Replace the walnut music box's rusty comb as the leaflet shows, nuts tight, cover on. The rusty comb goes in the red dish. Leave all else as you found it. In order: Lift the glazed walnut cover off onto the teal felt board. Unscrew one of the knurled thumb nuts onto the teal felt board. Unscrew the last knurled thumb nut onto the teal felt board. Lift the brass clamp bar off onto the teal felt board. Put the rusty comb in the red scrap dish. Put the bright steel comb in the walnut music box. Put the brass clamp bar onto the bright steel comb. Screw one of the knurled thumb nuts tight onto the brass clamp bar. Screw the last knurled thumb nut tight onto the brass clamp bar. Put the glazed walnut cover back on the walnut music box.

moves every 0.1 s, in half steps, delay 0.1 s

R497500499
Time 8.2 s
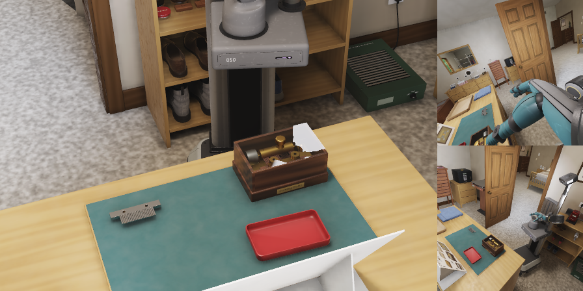C541 R564700650467542415407501537081t513490603i518589604m503590605e569723738

B503498502
B509491509
B518482517
B527474525
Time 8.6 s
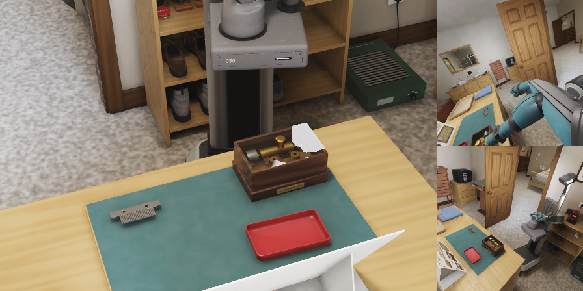C541 R564700649468541415406500535081t513490603i518589604m503590605e568724737

R495500494 B535467532
B541462538
B546458542
B548456544
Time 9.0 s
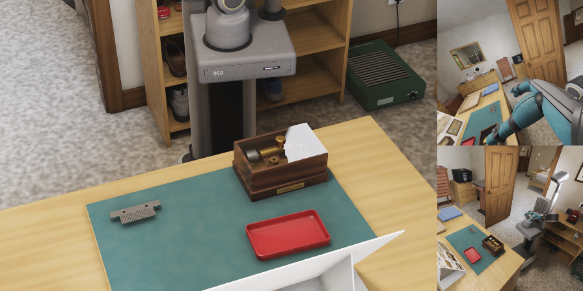C541 R558700636479541412403501524081t513490603i518589604m503590605e551724724

B548456544
B546458542
B542462538
B536466533
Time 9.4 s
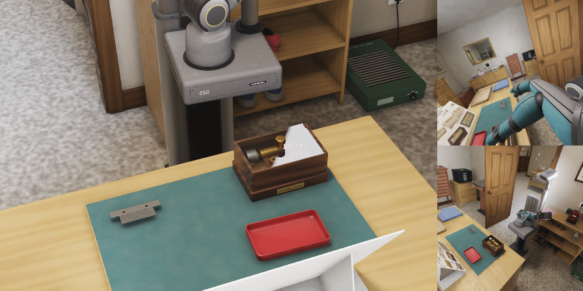C541 R554700624489541410401501513081t513490603i518589604m503590605e540724713

B529473527
B520481519
B511489510
hold
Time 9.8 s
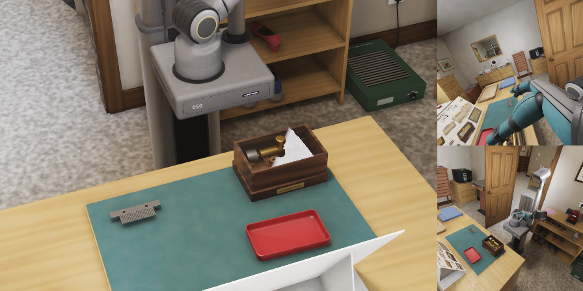C541 R553700616495542409400501506081t513490603i518589604m503590605e531724702

hold
hold
hold
hold
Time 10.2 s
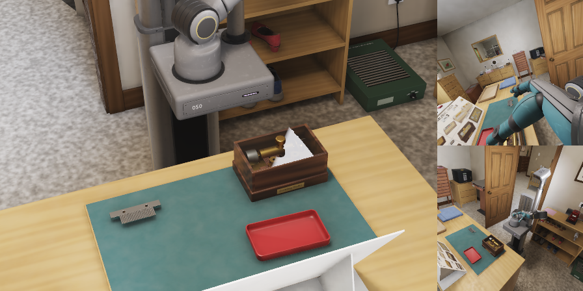C541 R553700616495541409400500505081t513490603i518589604m503590605e530724701

R498494496
R498482498e500482500
R498466498e500466500
R498454498e500452502
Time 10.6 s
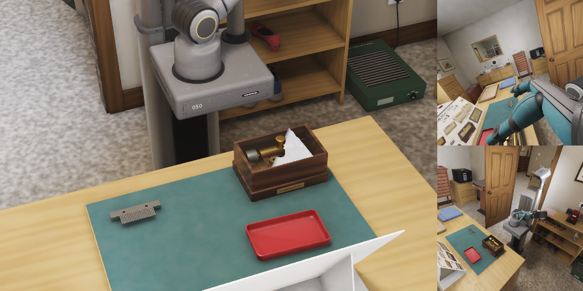C541 R553699616495541409400500506081t513490603i518589604m503590605e530723701

R498454498e500452502
R499466496e500466500
hold
hold
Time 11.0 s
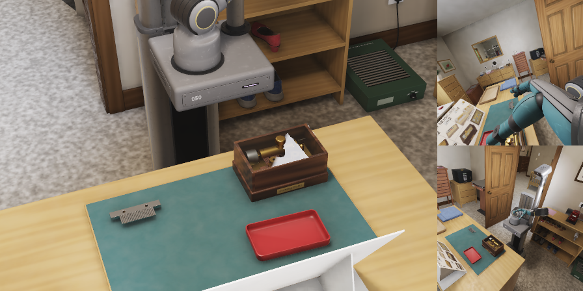C541 R553692616495541409400501506081t513490603i518589604m503590605e530716701

R498496498
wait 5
Ri501500500
Rm501500500
Ri502500500m502500500
hold
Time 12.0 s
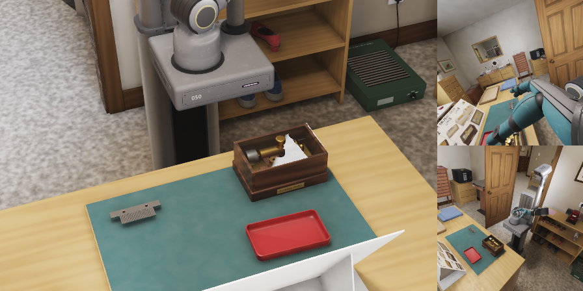C541 R553692616495541409400501506081t513490603i519589604m504590605e530715701

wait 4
R495498495502500500500
R489496489506500497500
R477492481511498495500
R460486469521496489500e490468487
